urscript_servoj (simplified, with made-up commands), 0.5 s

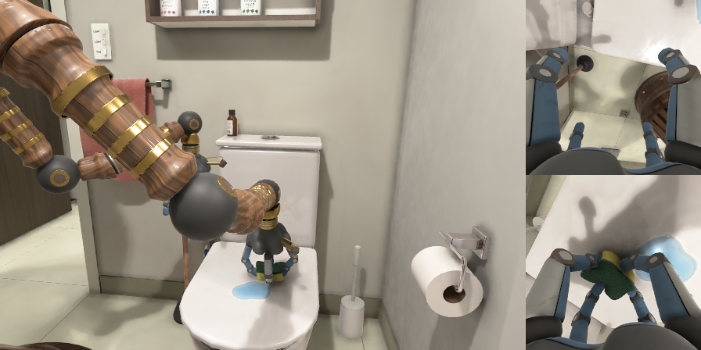R joints 54 43 -93 79 42 -67 -97, 711 -263 27, 20 9 -98, -60 80 -5, 63, tips 0 -40 178, 30 0 176, 2 42 178, -37 0 178. L joints -18 24 2 90 -1 -113 106, 672 65 186, 0 0 -100, 0 -100 0, 195, tips 0 110 179, 110 0 179, 0 -110 179, -110 0 179. Torso joints 219. Camera -31 -866 592, 73 63 -25, 65 -76 1
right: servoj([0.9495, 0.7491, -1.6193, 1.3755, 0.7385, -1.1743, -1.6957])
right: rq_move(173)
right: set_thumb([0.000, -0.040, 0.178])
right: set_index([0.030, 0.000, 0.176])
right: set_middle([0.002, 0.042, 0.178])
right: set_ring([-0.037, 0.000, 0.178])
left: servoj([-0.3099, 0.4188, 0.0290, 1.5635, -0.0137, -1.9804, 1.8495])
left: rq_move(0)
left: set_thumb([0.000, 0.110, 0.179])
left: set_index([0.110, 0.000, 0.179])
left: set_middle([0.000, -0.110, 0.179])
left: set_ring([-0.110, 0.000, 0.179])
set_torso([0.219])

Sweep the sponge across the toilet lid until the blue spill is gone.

right: servoj([1.0804, 0.7315, -1.6812, 1.4518, 0.7214, -1.1884, -1.7277])
right: rq_move(192)
right: set_thumb([0.000, -0.033, 0.175])
right: set_index([0.026, 0.000, 0.174])
right: set_middle([0.000, 0.031, 0.174])
right: set_ring([-0.028, 0.000, 0.174])
